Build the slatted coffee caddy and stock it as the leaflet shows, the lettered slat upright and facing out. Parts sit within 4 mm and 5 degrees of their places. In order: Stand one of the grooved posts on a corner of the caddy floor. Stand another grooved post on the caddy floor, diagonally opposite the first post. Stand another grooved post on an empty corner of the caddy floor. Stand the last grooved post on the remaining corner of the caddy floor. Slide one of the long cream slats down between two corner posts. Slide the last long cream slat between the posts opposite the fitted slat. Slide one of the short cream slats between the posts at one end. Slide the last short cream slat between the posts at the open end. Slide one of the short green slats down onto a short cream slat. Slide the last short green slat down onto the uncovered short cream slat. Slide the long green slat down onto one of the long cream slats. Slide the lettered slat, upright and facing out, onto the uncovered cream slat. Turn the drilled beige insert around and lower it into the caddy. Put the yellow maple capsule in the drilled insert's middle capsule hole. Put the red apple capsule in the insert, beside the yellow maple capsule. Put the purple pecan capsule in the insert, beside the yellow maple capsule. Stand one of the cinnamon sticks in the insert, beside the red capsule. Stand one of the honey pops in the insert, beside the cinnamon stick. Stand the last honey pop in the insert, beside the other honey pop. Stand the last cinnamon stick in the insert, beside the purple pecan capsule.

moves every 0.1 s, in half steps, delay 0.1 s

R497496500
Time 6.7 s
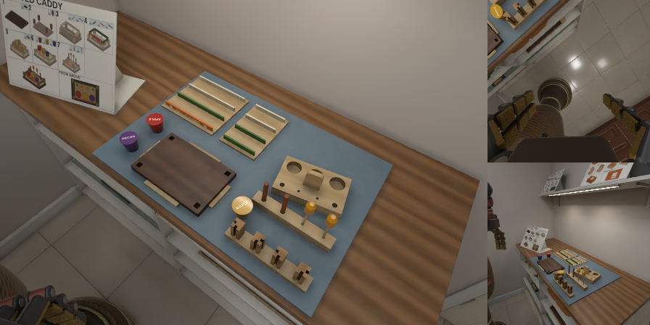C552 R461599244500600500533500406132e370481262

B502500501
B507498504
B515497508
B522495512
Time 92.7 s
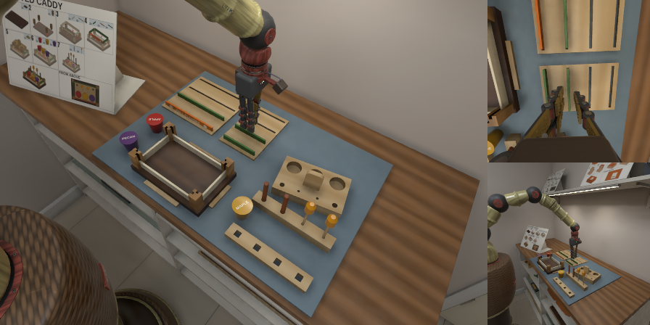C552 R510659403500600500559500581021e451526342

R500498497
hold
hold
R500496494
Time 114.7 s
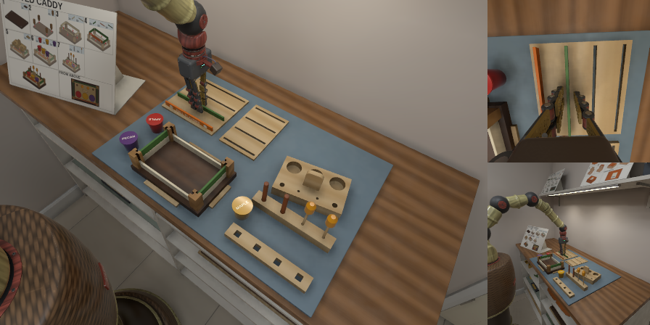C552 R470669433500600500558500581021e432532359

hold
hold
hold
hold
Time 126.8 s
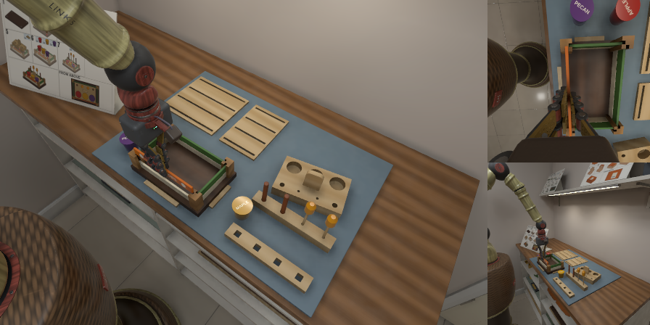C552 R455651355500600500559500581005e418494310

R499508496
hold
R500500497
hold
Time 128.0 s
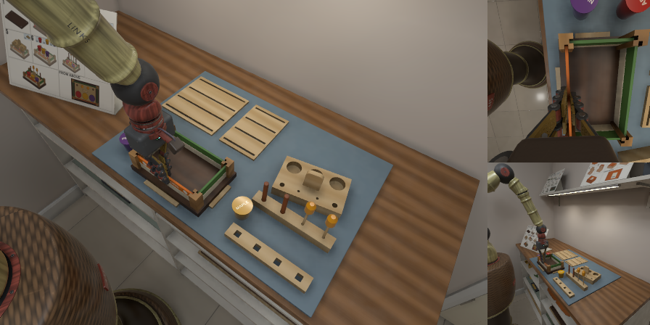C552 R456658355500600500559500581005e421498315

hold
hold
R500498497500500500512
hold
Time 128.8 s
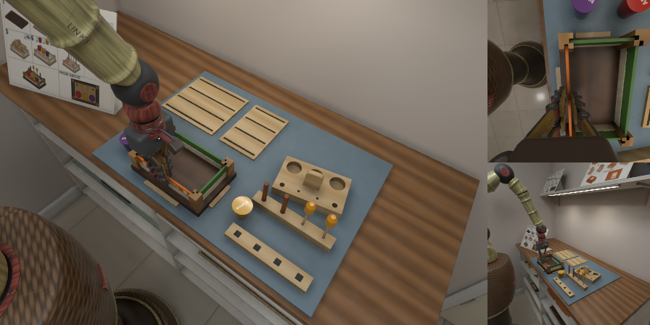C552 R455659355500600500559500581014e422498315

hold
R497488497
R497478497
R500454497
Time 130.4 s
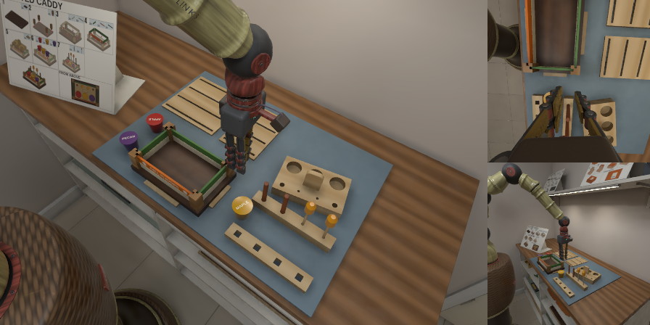C552 R507641355498600500550501587027e440500311

R628498496500492497500
R625498496500492497500
R619498496500492497504
R601498496500494497500
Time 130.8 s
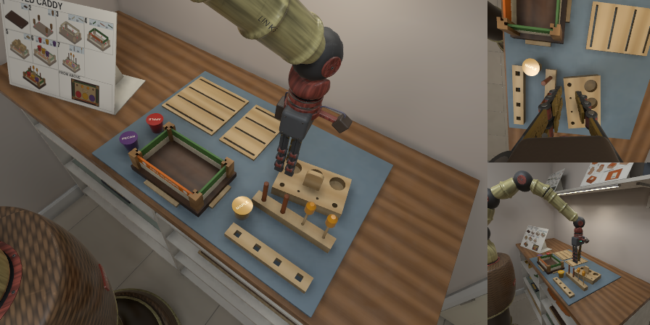C552 R534641354498600500545501589029e456510313

R580498496500496497500
R548498497
R521498497502498496500
R504498499
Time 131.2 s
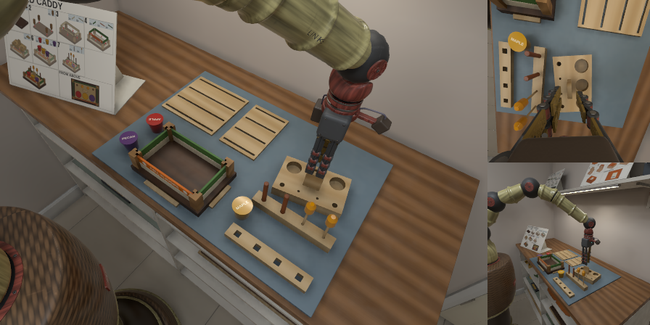C552 R549642354498600500542501591032e466519314

hold
hold
hold
hold
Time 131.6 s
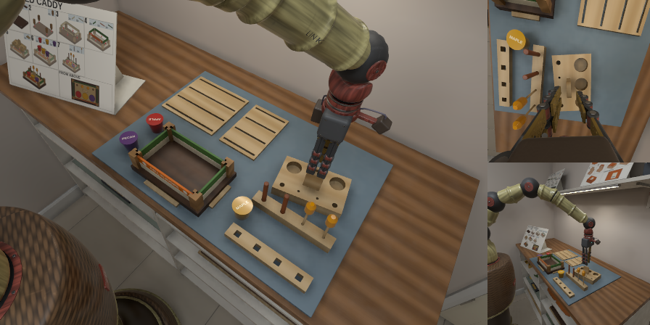C552 R550642354500600500542500591032e467519314

hold
hold
R499494499
hold
hold
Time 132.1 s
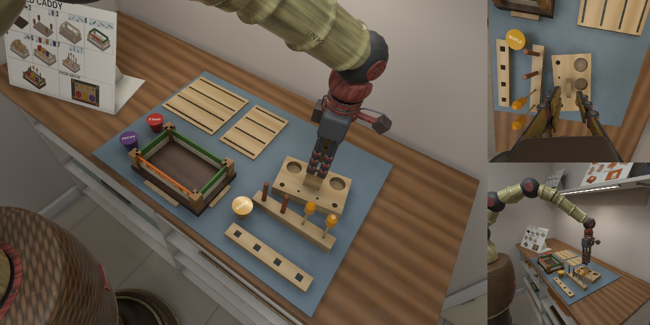C552 R550642354500600500542500591032e467519314

hold
R497504497
R496514498
R496530498
R499540499
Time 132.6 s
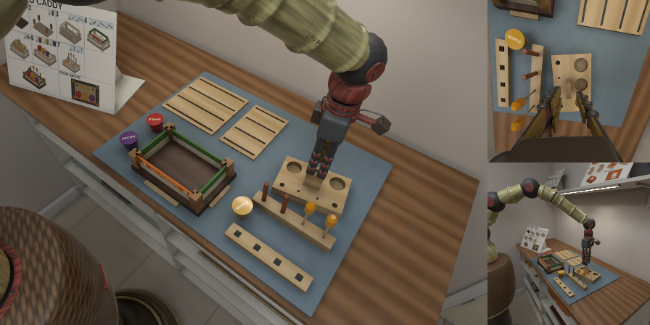C552 R550644354500600500542500591032e467520314

R500546497
R500544497500500500500
R497532497
R496520498500500500468
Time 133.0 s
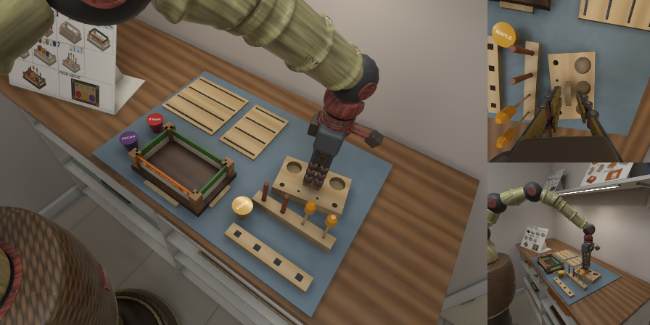C552 R550653354499600500542500591032e470525316

R497506497
hold
hold
hold
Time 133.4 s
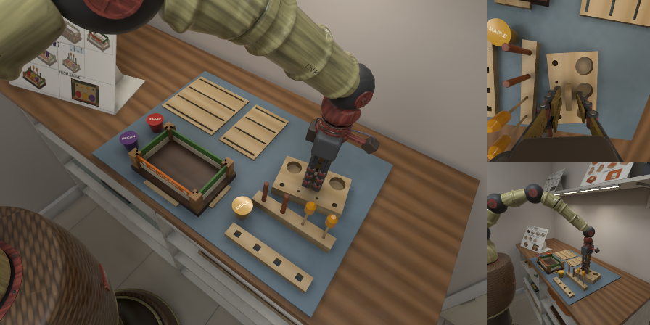C552 R550657354499600500542500591029e471527316

hold
hold
hold
hold
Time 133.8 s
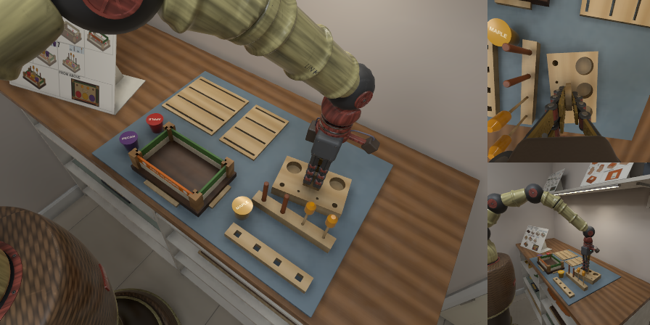C552 R549656354499600500542500591012e471527316

hold
R499496499
R499490499
R499478499
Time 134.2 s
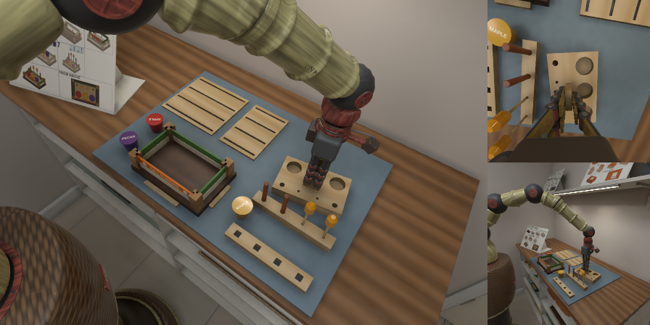C552 R550656354499600500542500591011e471527316

R499450499
R496424498500502500500
R490408501500508500500
R483404502500516500500
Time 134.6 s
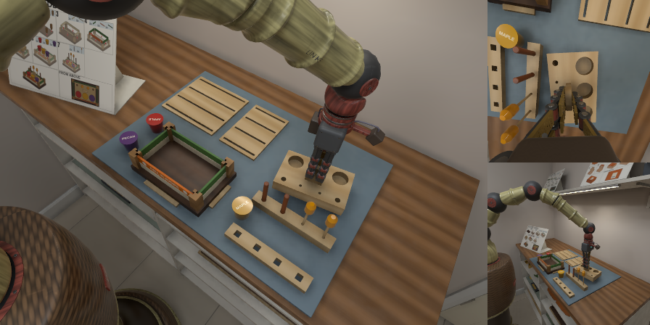C552 R549648354499600500542501591011e468522315

R471402504500530500500
R461404505500544500500
R453410507500554500500
R447420507500558500500
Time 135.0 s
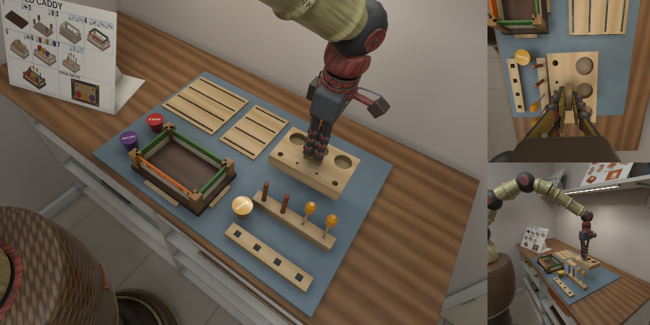C552 R544628355500600500561500579011e459510312

R446446508500560500500
R447470507500560503500
R449488508500560503500
R450492510501560501500
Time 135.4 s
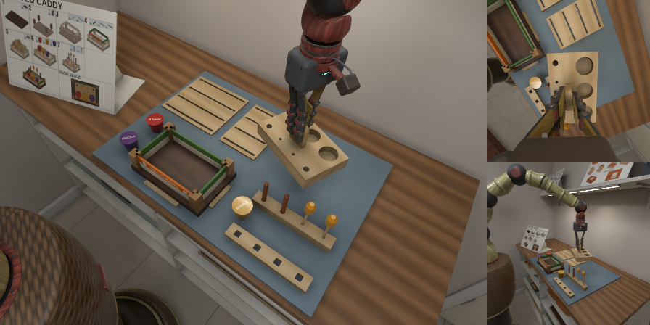C552 R533616357500600500589500545011e449502311

R447496507500560500500
R446494505500558500500
R446494505500558500500
R447494507501560501500
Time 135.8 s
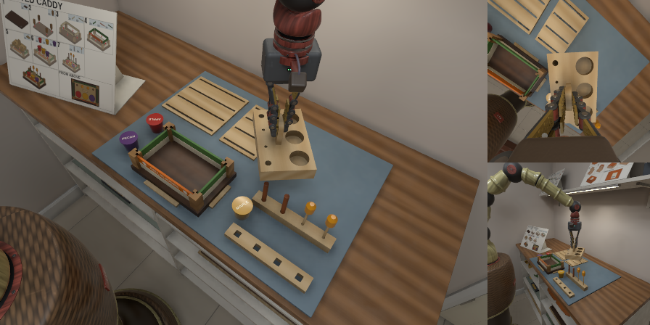C552 R522616360500600499600500502011e442498310

R449494508501560501500
R450494507500560500500
R449496505500558500500
R447496507501558501500
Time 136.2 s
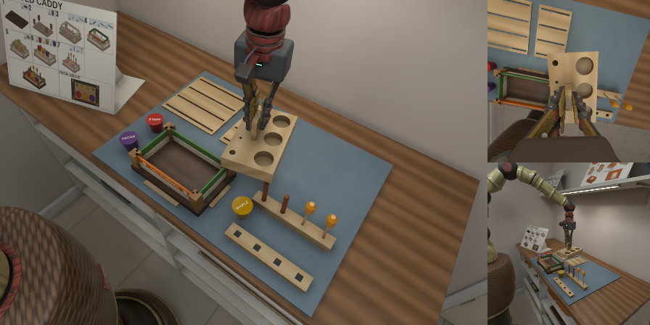C552 R510616362500600499591500458011e435494309

R447494507501560501500
R447494507500560500500
R447494507500560500500
R447496507501558501500
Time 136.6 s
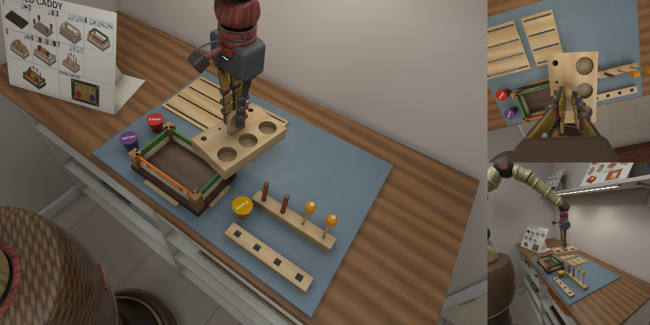C552 R499616364500600500563500422011e428491308

R450494507501558501500
R447496507500560500500
R447496507500560500500
R447500507501558501500
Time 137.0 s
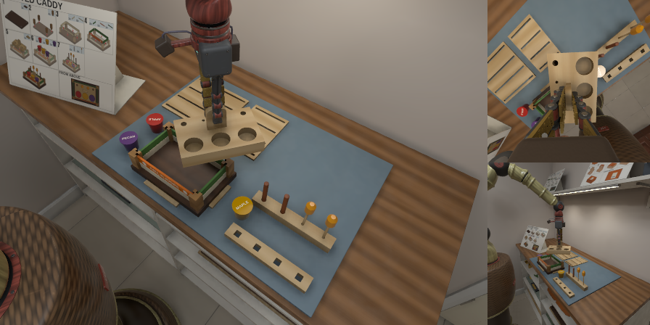C552 R488616366500600500523500403011e422489307

R449510508501558501500
R450528507501560501500
R449548505500560500500
R451562506500556500500
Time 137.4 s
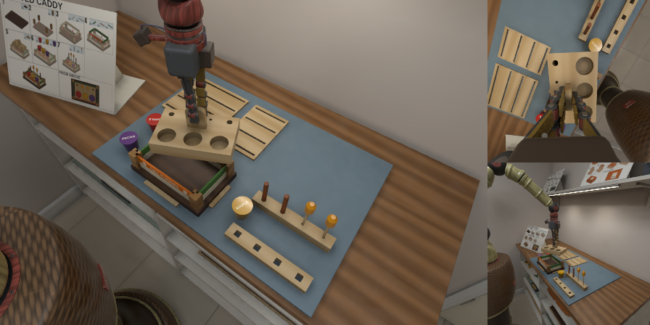C552 R477620369500600500479500402011e418488306

R457562506501546501500
R466552504501536501500
R479532500500524500500
R489514497500512500500
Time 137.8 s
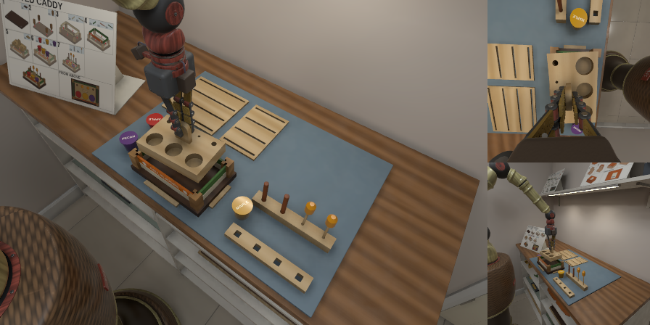C552 R468633370500600500446500416011e418492311

R497502497
hold
hold
R499496499
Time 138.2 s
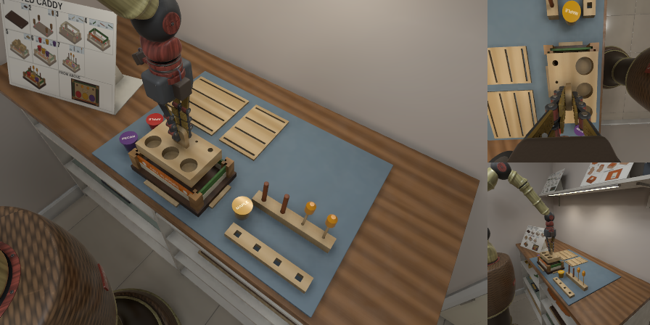C552 R466636370500600500441500419011e419493312

hold
hold
R499502496
R499510496
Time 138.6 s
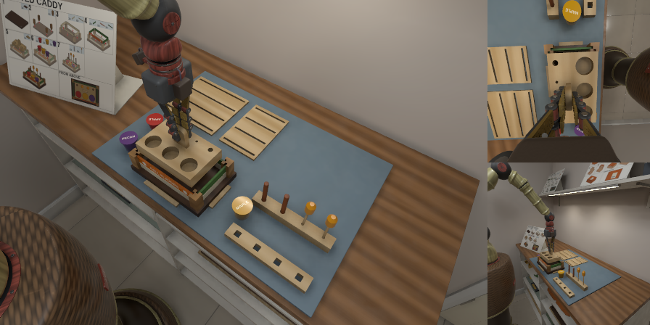C552 R466636371500600500441500419011e419493313

R499510496
R500506497
R500506497
R499510496
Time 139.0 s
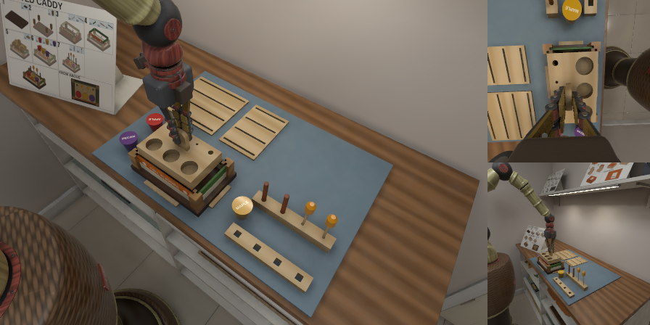C552 R466639370500600500441499419011e420494314

R499512496
R499510499
R499504499
hold
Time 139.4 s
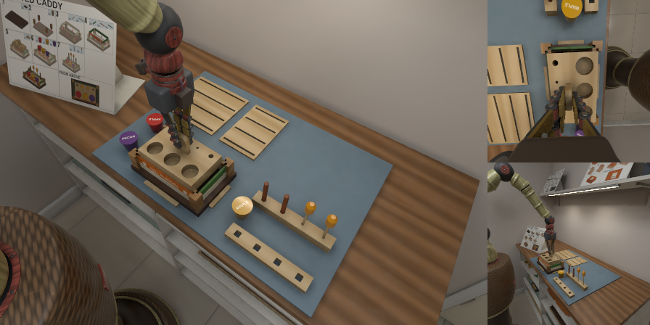C552 R466642370500600500441499419011e421495315

hold
hold
hold
R500504497
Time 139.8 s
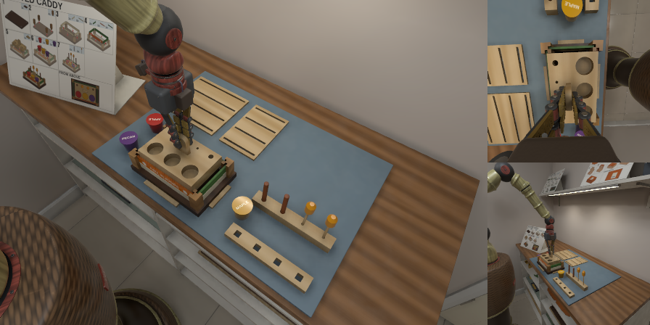C552 R466643370500600500441500419011e421495315

R500514497
R499524496
R499526496
R499524496
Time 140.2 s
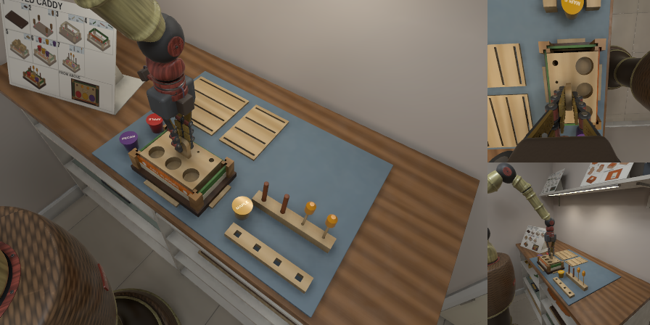C552 R466647370500600499441499419011e423497317

R499518496
R499510496
R500502497
R500498497
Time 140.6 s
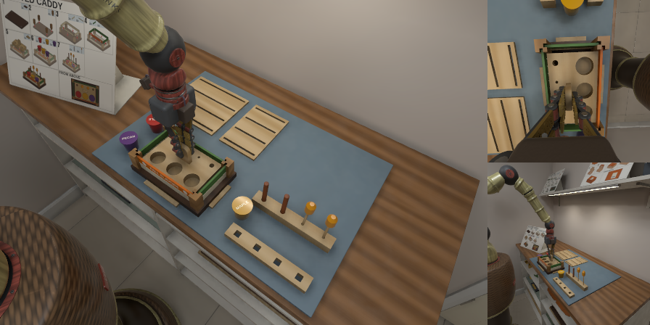C552 R466652370500600500441500419011e425499320

hold
hold
hold
R499498499500500500515
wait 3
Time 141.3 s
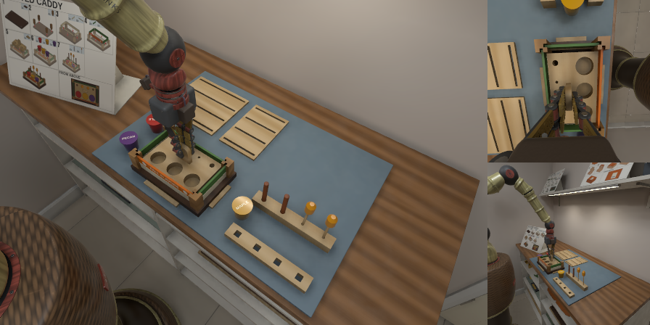C552 R466652370500600500441500419011e425500320

hold
hold
hold
R499488496
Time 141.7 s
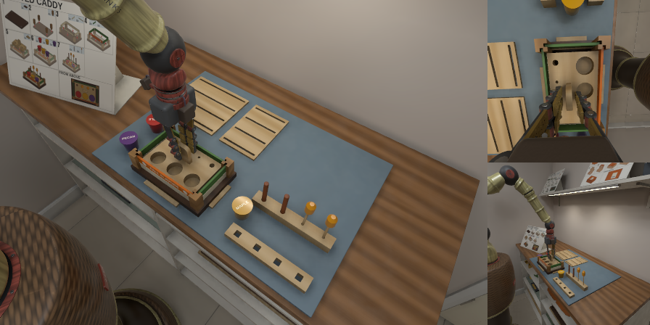C552 R466652370500600500441500419027e425500320

R499476496
R500454497
R499440496
R499446496
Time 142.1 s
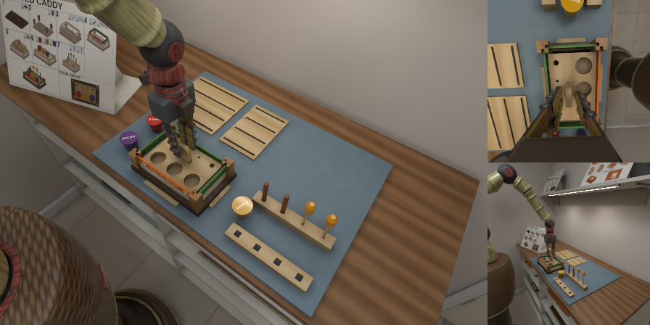C552 R466647370500600500441500419027e423497317

R500464494500498500500
R507482493500492500500
R516492485499482501506
R528498475499468501500
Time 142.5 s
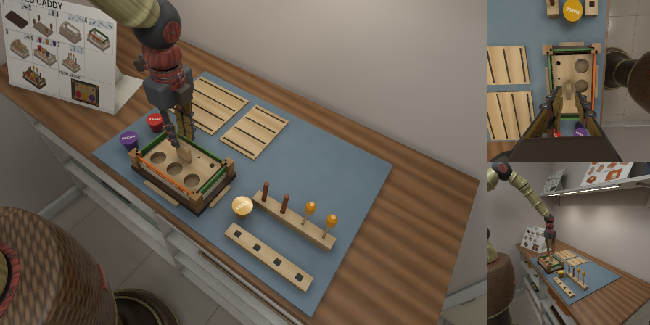C552 R467639369500600500443500418027e420494313

R539498463500454500512
R545496455500446500500
R550496453500442500517
R551496455501440499500
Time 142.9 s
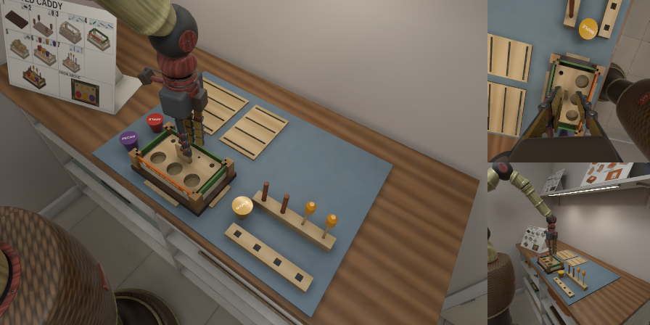C552 R475639363499600500472500404032e424494311

R550498453500438500509
R550496453499438499500
R551498455499440499508
R551500455499440499500
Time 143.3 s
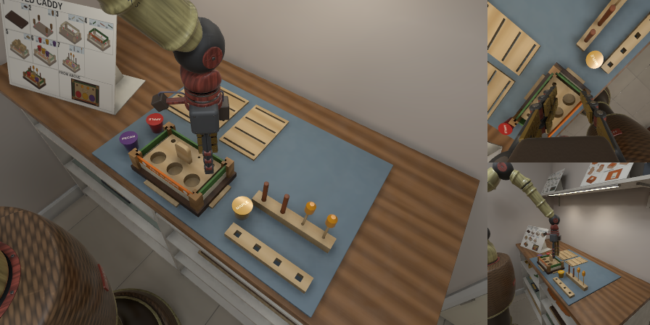C552 R486639353499600500517501402049e429494307

R550504453499440499508
R550520453499440499500
R548536455499442499505
R541548461499450499500
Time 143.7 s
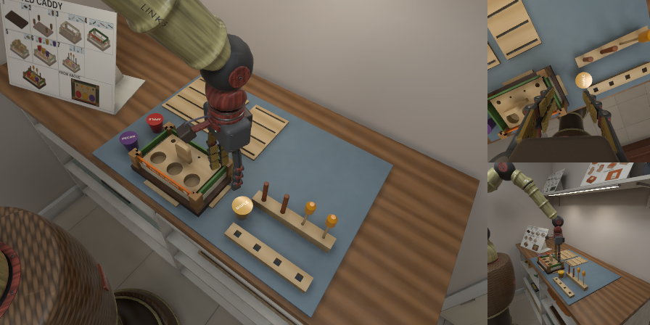C552 R497641344499600500559500419060e435497305

R533550471501462499500
R518536481501476499500
R508518488500488497500
hold
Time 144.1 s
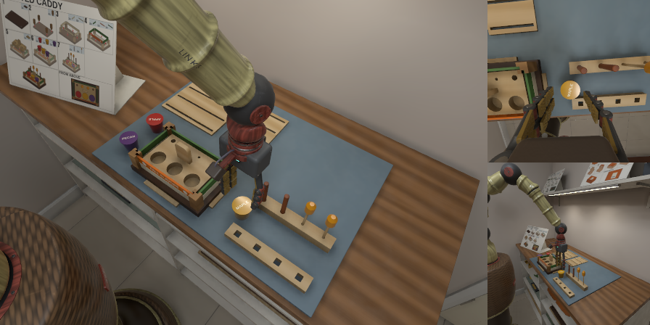C552 R505652338499600500580501440063e444503305

hold
hold
hold
hold
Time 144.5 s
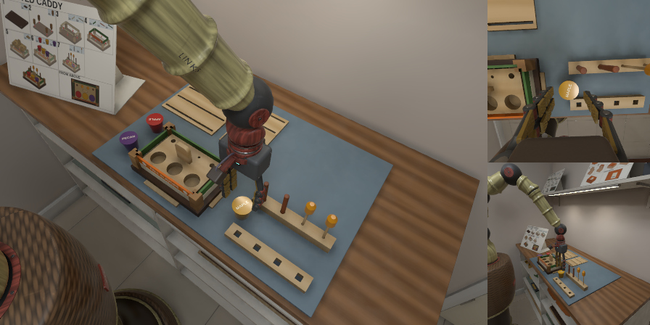C552 R505652337500600500581500441063e444503306

hold
R499506499
R499516499
R499530499
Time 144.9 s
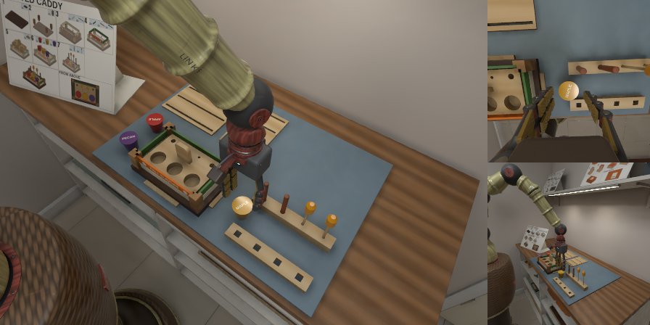C552 R505653337500600500581500441063e444503306

R500538497
R500532497500500500500
R500520497500500500475
hold
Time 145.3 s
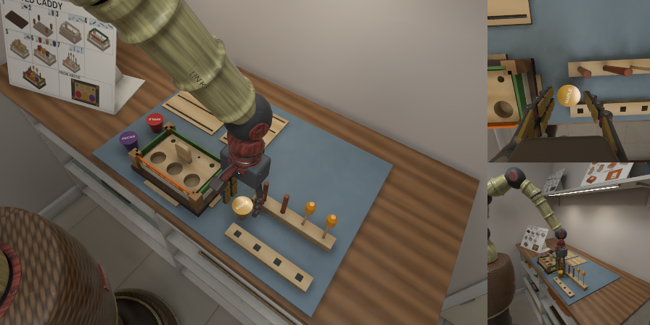C552 R505661337499600500581500441064e448507308

R497500497
hold
hold
hold
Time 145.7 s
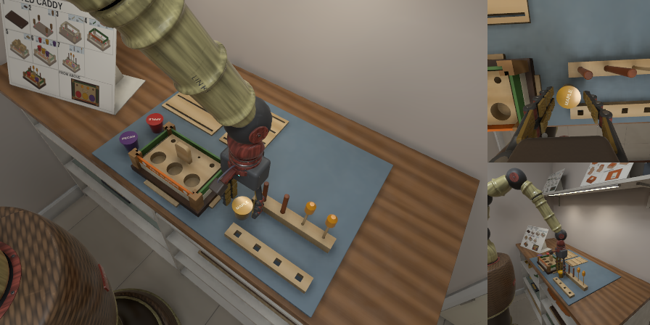C552 R505662337500600500581500441061e449508308

hold
hold
hold
hold
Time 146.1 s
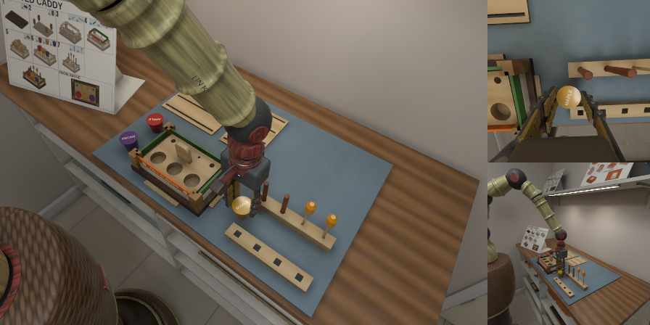C552 R505662337500600500581500441048e449508308

R497496497
R497490497
R499478499
R496454501
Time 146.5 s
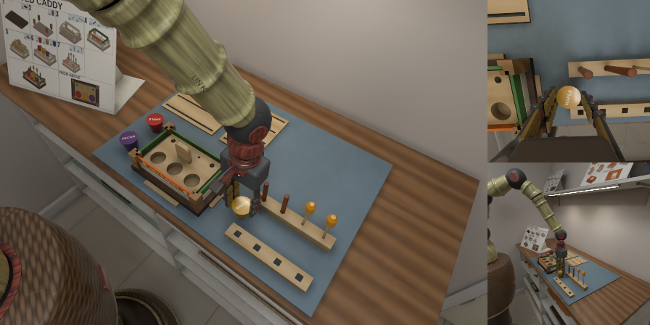C552 R505662337500600500581500441048e449508308

R487432503
R466418516
R442420528
R420438542
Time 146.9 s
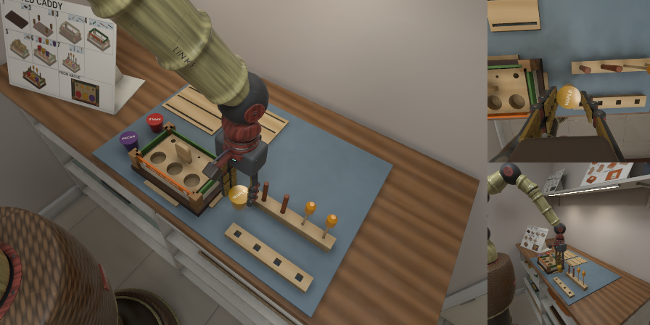C552 R502649339500600500581500441048e440500305

R403462554
R394482559
R392494559
R398498553
